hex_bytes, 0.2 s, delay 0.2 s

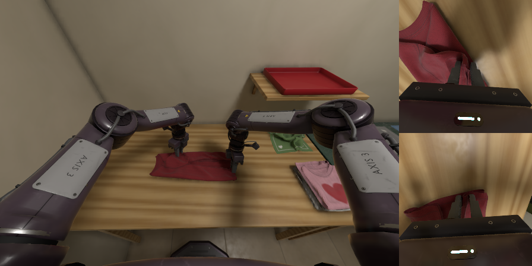R 173 615 349, 0 95 -31, 1 -31 -95, 17. L -116 615 449, -8 99 -12, 56 15 81, 21. Base. Head 0 45. Camera 640, 0 71 70, 100 0 0

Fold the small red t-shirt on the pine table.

80577F7C38DF8017FDD8E7FE87A7BB7577FE802D73800800800800800
